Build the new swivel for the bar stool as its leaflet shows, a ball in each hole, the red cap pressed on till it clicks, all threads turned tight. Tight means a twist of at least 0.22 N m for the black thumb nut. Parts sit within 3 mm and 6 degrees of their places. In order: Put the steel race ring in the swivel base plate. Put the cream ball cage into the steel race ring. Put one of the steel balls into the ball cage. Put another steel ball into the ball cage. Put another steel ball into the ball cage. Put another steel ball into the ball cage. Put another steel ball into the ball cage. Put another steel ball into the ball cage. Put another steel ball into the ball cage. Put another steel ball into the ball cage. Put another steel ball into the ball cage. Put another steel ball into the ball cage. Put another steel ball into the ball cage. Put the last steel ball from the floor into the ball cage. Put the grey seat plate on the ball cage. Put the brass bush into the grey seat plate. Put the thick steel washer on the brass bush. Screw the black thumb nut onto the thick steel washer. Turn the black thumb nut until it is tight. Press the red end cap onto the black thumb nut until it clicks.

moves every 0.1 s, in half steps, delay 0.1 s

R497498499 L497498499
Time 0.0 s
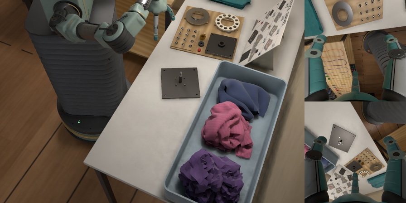C556 R494748516500600500507500600142t500418647i571541647m429541647e458709459 L524747610500600500493500400142t500582647i571459647m429459647e475703659

B501500496
B503501485
B506501471
B510502457
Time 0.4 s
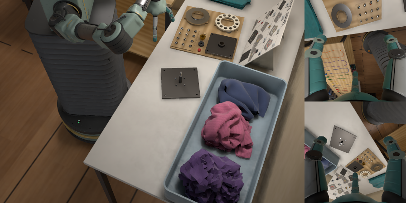C556 R493748512500600500512500599142t500418647i571541647m429541647e454709456 L526747605500600500488500401142t500582647i571459647m429459647e480703655

B513502445
B515503436
B516503429
B517503426
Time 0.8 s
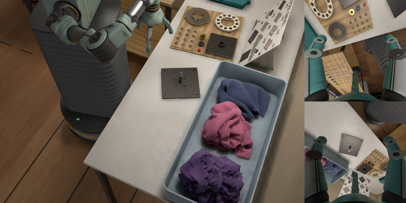C556 R488748493500600500529500596142t500418647i571541647m429541647e439709446 L537747579500600500471500404142t500582647i571459647m429459647e500703637

B516502426
B516502429
B515502434
B513503444
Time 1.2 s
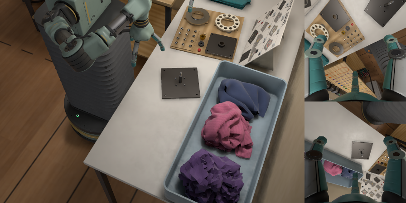C556 R476748474500600500549500587142t500418647i571541647m429541647e419709438 L542747547500600500451500413142t500582647i571459647m429459647e519703613

B510502456
B507501469
B503501483
hold
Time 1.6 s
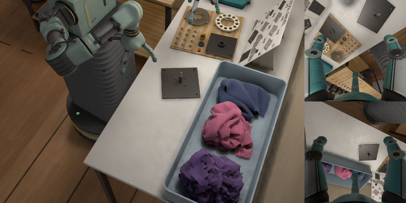C556 R469748466500600500557500582142t500418647i571541647m429541647e409709436 L543747532500600500443500418142t500582647i571459647m429459647e526703600

hold
hold
hold
hold
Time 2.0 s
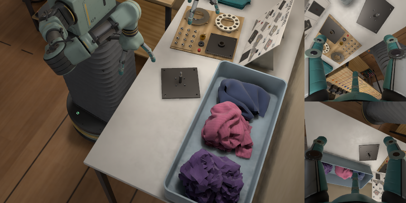C556 R469748467500600500557500582142t500418647i571541647m429541647e409709437 L543747533500600500443500418142t500582647i571459647m429459647e526703600

L498498501
hold
hold
hold
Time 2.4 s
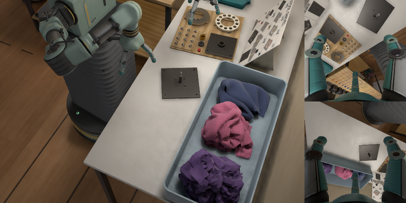C556 R469748467500600500557500582142t500418647i571541647m429541647e409709436 L543747533500600500443500418142t500582647i571459647m429459647e526703600

hold
L498500504
L501508516
L502520535
L508538565
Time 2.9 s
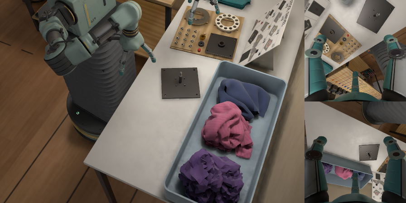C556 R469748466500600500557500582142t500418647i571541647m429541647e409709436 L543748534500600500443500418142t500582647i571459647m429459647e526704603

L513554590500502500500
L517566607
L517572614500502500500
L518574616500502500500
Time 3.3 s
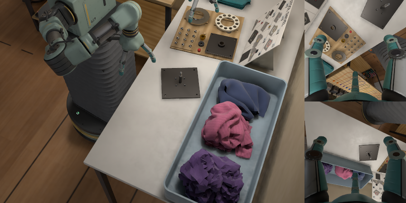C556 R469748467500600500557500582142t500418647i571541647m429541647e409709436 L546758550500600500442500418142t500582647i571459647m429459647e528712620

L517572617
L517572614500502500500
L516572615500502500500
L517572614
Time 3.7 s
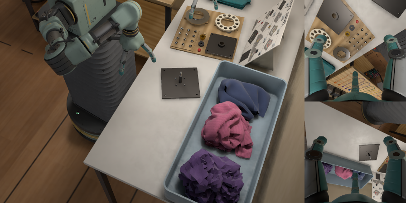C556 R469748467500600500557500582142t500418647i571541647m429541647e409709436 L549771570500600500441500419142t500582647i571459647m429459647e526721639

L517574614500502500500
L517574614
L517574614502502499500
L515578611502502499500
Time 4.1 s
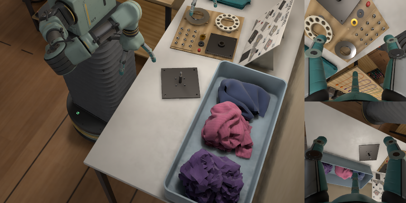C556 R469748467500600500557500582142t500418647i571541647m429541647e409709436 L553785590500600499440499420142t500582647i571459647m429459647e520731655

L515584604502504499500
L513596590
L509604574
L505602550500502500500
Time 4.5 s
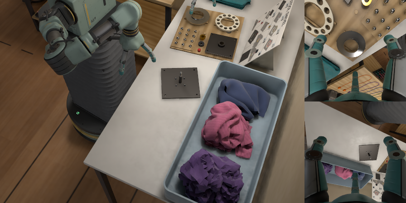C556 R469748467500600500557500582142t500418647i571541647m429541647e409709436 L556801608500600500439500421142t500582647i571459647m429459647e513739665

L502590528
L499568513
L498544504
L497522499
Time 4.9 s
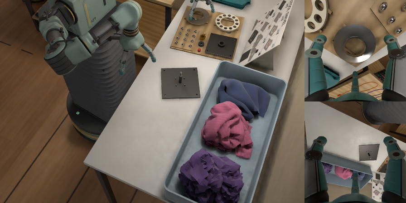C556 R470748467500600500557500582142t500418647i571541647m429541647e409709436 L557817613500600500438500421142t500582647i571459647m429459647e513742666

L497506499
hold
hold
hold
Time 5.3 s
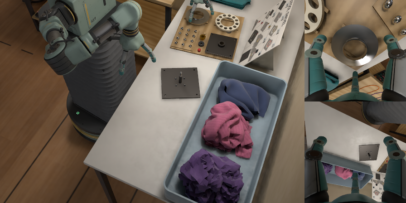C556 R469748467500600500557500582142t500418647i571541647m429541647e409709436 L557819613500600500438500421142t500582647i571459647m429459647e513742666

hold
L497494499
L496492498
hold
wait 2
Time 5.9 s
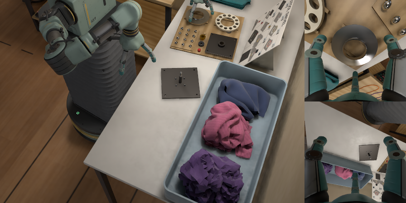C556 R469748467500600500557500582142t500418647i571541647m429541647e409709437 L556818613500600500438500421142t500582647i571459647m429459647e513742666

L498500504
L497504507
L497518507
L497528502
L497532499
